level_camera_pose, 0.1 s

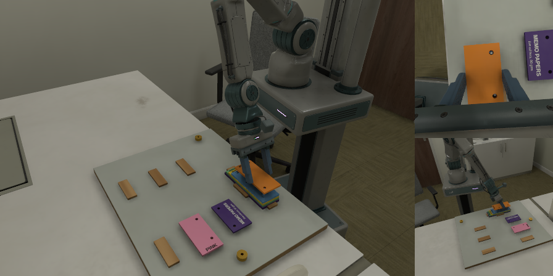R 138 558 666, 23 91 -34, -84 1 -54, 57. Base. Camera 645, 0 55 83, 100 0 0
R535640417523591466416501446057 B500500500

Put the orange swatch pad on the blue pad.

R535641417523591466416501446049
